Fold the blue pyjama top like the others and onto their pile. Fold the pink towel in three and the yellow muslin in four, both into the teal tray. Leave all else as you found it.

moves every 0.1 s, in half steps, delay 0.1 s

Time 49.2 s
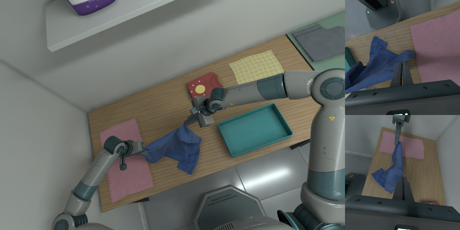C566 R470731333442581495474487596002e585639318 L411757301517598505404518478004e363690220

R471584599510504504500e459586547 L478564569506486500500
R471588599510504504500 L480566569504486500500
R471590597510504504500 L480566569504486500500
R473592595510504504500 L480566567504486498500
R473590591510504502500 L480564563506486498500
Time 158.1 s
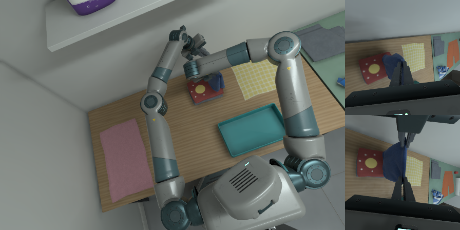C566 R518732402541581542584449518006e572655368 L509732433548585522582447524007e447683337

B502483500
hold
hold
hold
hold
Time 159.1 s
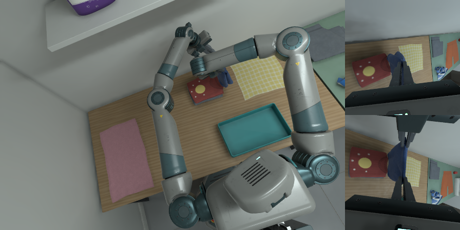C566 R521731403541581542584448518006e576655370 L512731434549584522581447524007e451683339

hold
hold
hold
hold
hold
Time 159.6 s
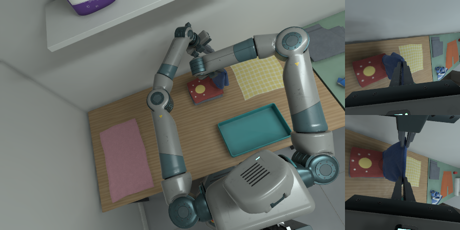C566 R521731403541581542583448518006e575655370 L512731434549584522581447524007e450683339

hold
hold
hold
hold
hold
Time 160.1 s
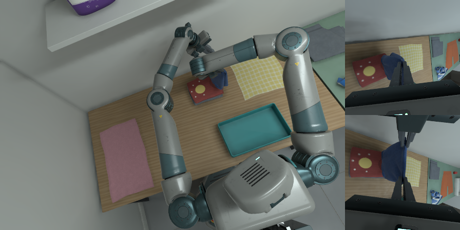C566 R521731403541581542583448518006e575655370 L512731434549584522581447524007e450683339

hold
hold
hold
hold
hold
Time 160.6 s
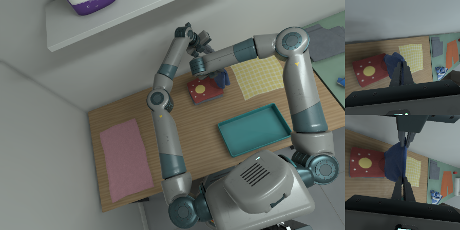C566 R521731403541581542583448518006e575655370 L512731434549584522581447524007e450683339

hold
hold
hold
hold
hold
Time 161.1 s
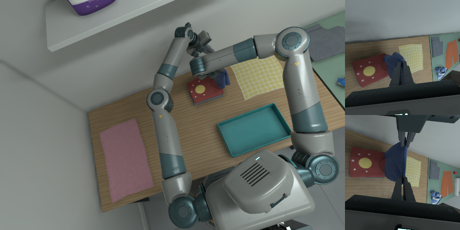C566 R521731403541581542583448518006e575655370 L512731434549584522581447524007e450683339

hold
hold
hold
hold
R520504507502500498500 L518504505502500498500
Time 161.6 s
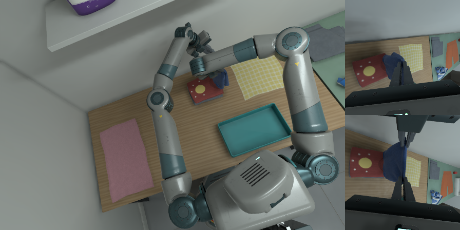C566 R521731403541581542583448518006e575655370 L511731434549584522581447524007e450683339

R538510517504500496500 L538512515506498498500
R549520523506500496500 L549520519506498496500
R551526521508500496500 L549526519508498496500
R544536515508500496500 L540536515508498496500
R534542509506500494500 L532544509508498496500
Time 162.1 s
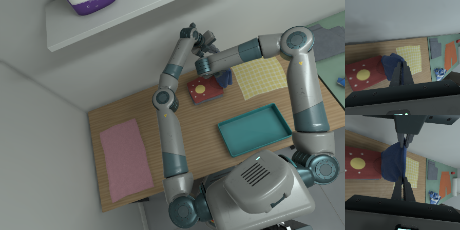C566 R529735407543578545582446516006e581657371 L520735438550583526580444522007e456686340

R524548507506500494500 L524548505506498494500
R516546502506500494500 L516548502506500494500
R504540498504500494500 L504540498504500494500
R490532494504500494500 L490532494504500494500
R474522489502500494500 L474522489504500494500
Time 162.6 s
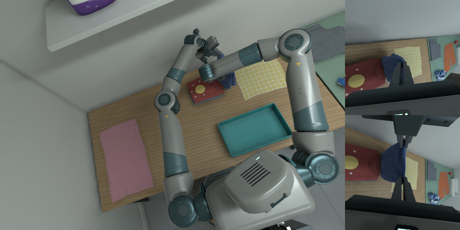C566 R532745408546575548580442515006e580662373 L522745439553580529578441521007e455693340

R464518487502502494500 L464516485502500492500e456518493
R458514483502502494500 L456514483e454514489
R454512483 L455510481500500494500e454512489
R453506481500500496500 L451506481e454518487
R449506481500500496500 L449506479500502494500e452520485
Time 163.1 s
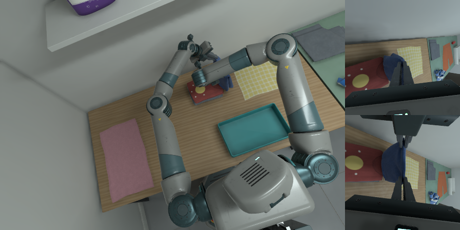C566 R524748406549573548578439513006e570665372 L514748437556578529576438520007e444696338

R447506478500502494500 L449506479
R445508478 L447508478500502494500
R447514478500502496500 L447514478
R449518481500500496500 L447518480500500496500
R451524481500500496500 L449522481500500496500
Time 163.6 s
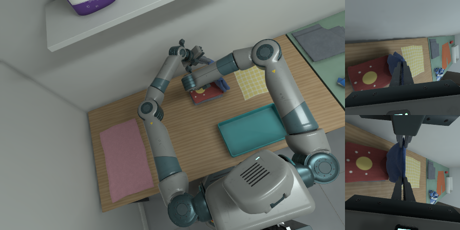C566 R513750402552571547576437513006e557668370 L504750433559576529574436520007e433699334

R451528481500500496500 L449528481500500494500
R451534481500502496500 L451534481
R450538483500502496500 L451538481500502494500
R452542483500502496500 L455542481
R454544483500500496500 L454544483498502496500
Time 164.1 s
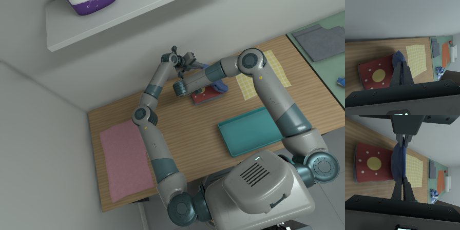C566 R503757399554570546574434512006e545675367 L493757430561574528572433519007e425706329

R456548483500500496500 L456548483498502496500
R458552483500500496500 L456552483498500496500e484536488
R458554483500500496500 L460554483500500496500e484534488
R460554485500500496500 L460554485500500496500
R464552485 L464552485
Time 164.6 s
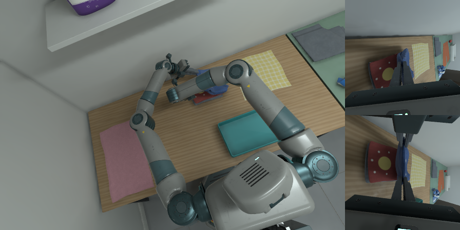C566 R494768396557568546572432512006e533685363 L485768427564572527570431519007e420713326

R468552487502500498500 L468552485500500496500
R470552487 L470552487
R470550487 L470550487
R472546489500500498500 L472548487
R474544489 L474542489502500498500
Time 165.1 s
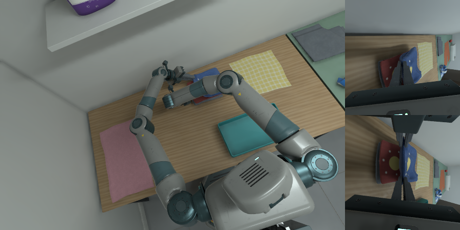C566 R488779394558567546571431511006e525695358 L478778425565571527568430519007e418720323

R478538491 L478538489
R478532489 L480532491
R480526491 L480528491500500500500
R482522491 L482522491
R490514494 L486514494
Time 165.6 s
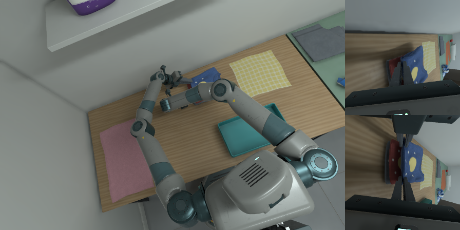C566 R483785393559567546571430511006e520702354 L473786423566570528568429519007e417724321

hold
R500502496
hold
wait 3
R504498498 L504498498
hold
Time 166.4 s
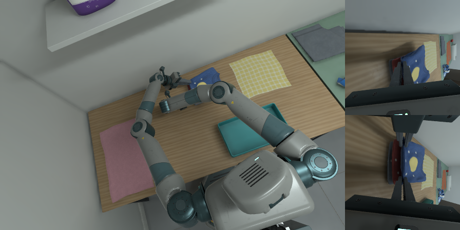C566 R482787392558567546571430511006e519703353 L472787423566570528568429519007e417725321

hold
L504496498
R504498498
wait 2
R506494500500500500507 L506494500500500500506
R510490500500500500520 L510490500500500500519
R514486500 L512486500
R512486498 L512484500
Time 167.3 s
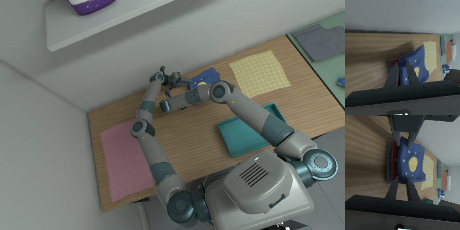C566 R483786393558567546571430511026e520702354 L473786423566570527568429519026e417725321

R496480488 L494478494
R477476479 L474474485
R461470471 L455468479e468480485
R455468463500500502500 L449466475500500502503
R461464451498498512500 L449460465498500510500
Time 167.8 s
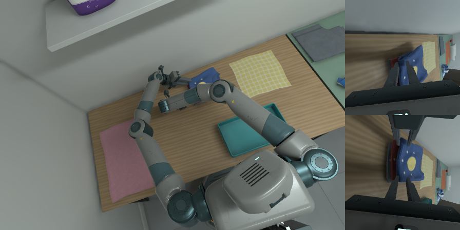C566 R479782390558567546571430512026e516700351 L469782422566570528568429519026e412721319

R474458441493498522503 L453458455495500520500
R482452431489496532500 L455452447493500526500
R486450428487496536500 L458450443493498530500
R486448424487496538500 L456450441493498530500
R486450424487496536503 L456452441491498532503
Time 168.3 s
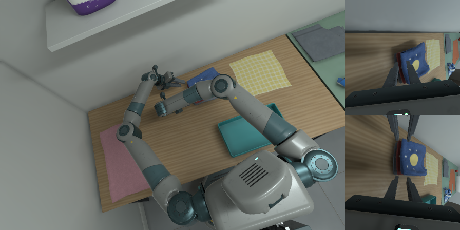C566 R474774378545578544581444517029e524688357 L459773413555580526577440521029e401710312

R486450424487496536500 L454452441491498532500
R486452428487494536500 L458454445491498530500e476430483
R491464448489496526500 L469466459493500522500
R497478470 L485480476
L494492488
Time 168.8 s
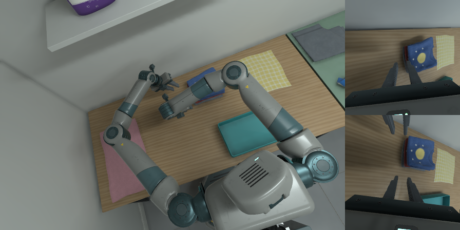C566 R471765365525589539591465523032e532681362 L451765403538590523587457525032e395698308

L498496496500500502500
hold
hold
hold
hold
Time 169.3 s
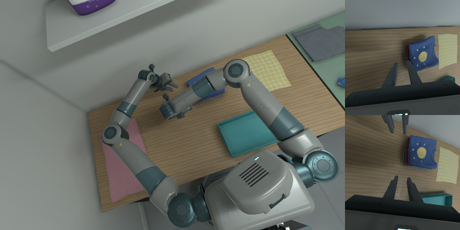C566 R470765364524590538591466523032e533680362 L450765402537590522587458525032e395697308

R502498498
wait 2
B498503500
B492510500
B485520499
B477531499
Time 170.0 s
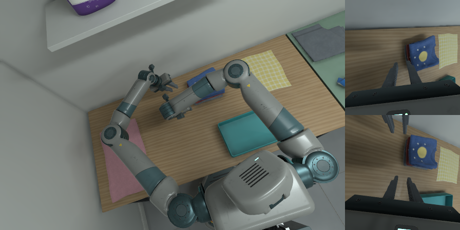C566 R469765362524590537591466524032e530680358 L449765400537590522587458525032e392697303

B471540499
B466545499
B464548499
B464548499
B466545499
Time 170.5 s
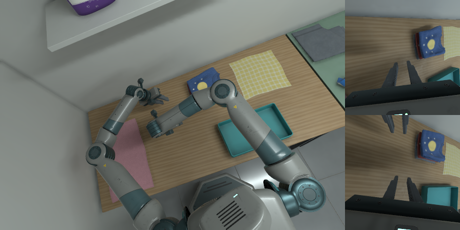C566 R452765337524589538591466523032e512680333 L432764376537590522587458525032e374697279

B470540499
B475533499
B482524499
B490514500
hold
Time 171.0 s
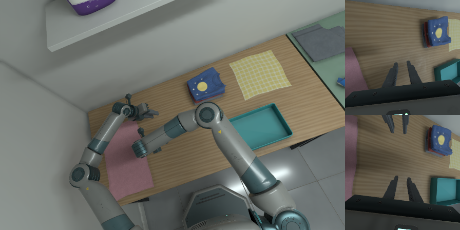C566 R439765319524589538591466523032e501681317 L419764357537590522587458524032e363698264

hold
hold
hold
hold
hold
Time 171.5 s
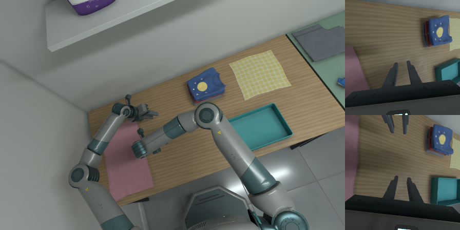C566 R439765319524590537591466523032e501680317 L419765358537590522587458524032e363697263

hold
hold
hold
hold
hold
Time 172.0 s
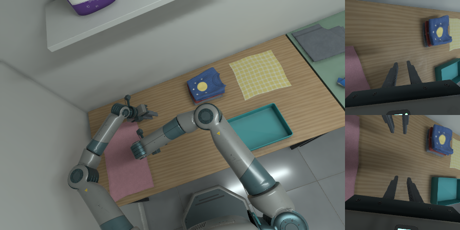C566 R439765319524590537591466523032e501680317 L419765358537590522587458524032e363697263

hold
hold
R483510481494500506500 L482510491496500508500
R463522463488500512500 L462522483492500516500
R445532446482498515500 L447530476489500522500
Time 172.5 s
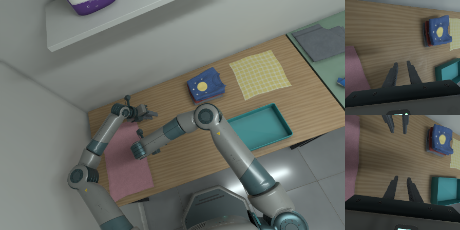C566 R437766318523590536592468523032e500682316 L417766357535591521588460525032e363697263

R440534440480498517500 L439534474487498524500
R438536440478498517500 L437536474487498526500
R438534440477498519500 L437536474485498526500
R438536438477498519500 L437534474485500526500e512494512
R438536440477500519500 L437536474485500526500e512492510
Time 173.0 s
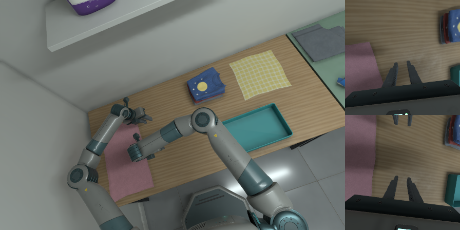C566 R425773306512597523594482528032e496690315 L405773352520597513593477528032e363696264

R436536440477500519500 L437534474485500526500
R436536440479500519497 L437534474487500526497
R436536438479498519500 L437536474487498526497
R436536438479498519500 L437536474487498526500
R438534440477498519500 L437536472485498526500
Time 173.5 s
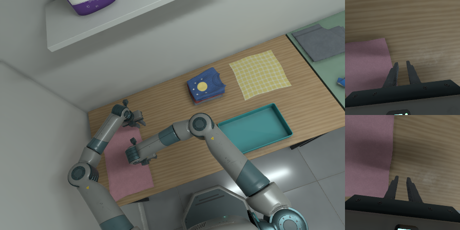C566 R411781295500600508595498530029e492700312 L392780348504600504595495530029e365696265

R442534442480498517500 L441534474485500526500
R457524457486500514500 L457522481489500520500
hold
hold
hold
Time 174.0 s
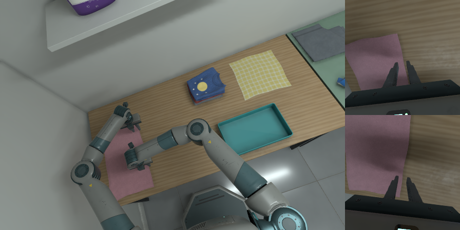C566 R402786286491600498595510530029e490706310 L382786344491600497595510530029e366697267

L502498498
hold
hold
hold
R500530498 L500530498
R498560496498498500500 L498560498e512532506
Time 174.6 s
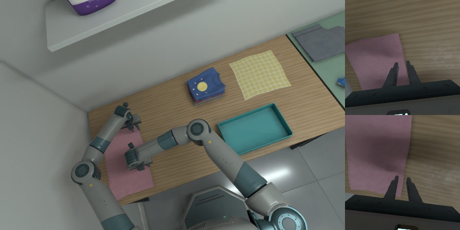C566 R402786286490599497595510530029e490707309 L382786344490599497595511530029e366697267

R496576496 L496576496
R496570498 L496570498
R498554496 L498554496
R500538496 L502538496
R504526498 L502524498
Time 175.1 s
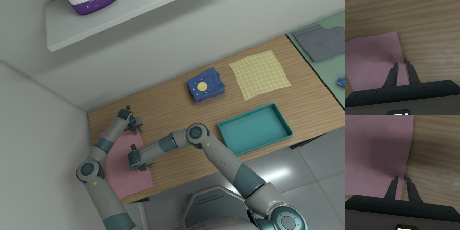C566 R401799286490599496595510531029e489715307 L381799344490599496595511530029e368704268

R502516500500500502495 L502514498502500500495
L500508498
R498502498500500500496 L500502498500500500496
L498502498500500500500
R496500496500500500495 L496500496500500500496
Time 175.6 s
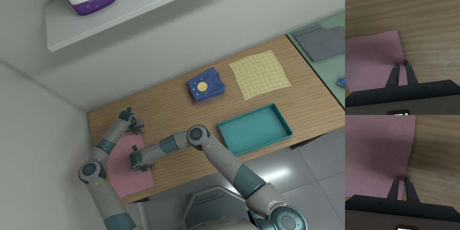C566 R401802286490599496595511531020e488716306 L381802344490599497595510530020e368705268

R496500496 L494500496
R496500496500500500496 L494500496500500500495
R494500496 L494500496
R494500496500500500494 L494500496500500500494
R492500496500500500494 L492500494500500500494
